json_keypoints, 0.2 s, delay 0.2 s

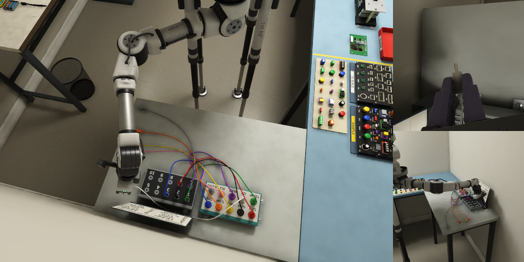R 829 -357 81, 25 -33 -91, -97 -10 -23, 11. Base. Camera 967 -36 952, -39 -7 -92, -6 100 -5
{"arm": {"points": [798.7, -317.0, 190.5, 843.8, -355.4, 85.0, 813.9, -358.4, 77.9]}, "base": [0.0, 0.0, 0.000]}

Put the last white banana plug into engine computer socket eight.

{"arm": {"points": [774.3, -301.7, 217.2, 815.0, -307.4, 104.0, 796.2, -303.1, 98.8]}}
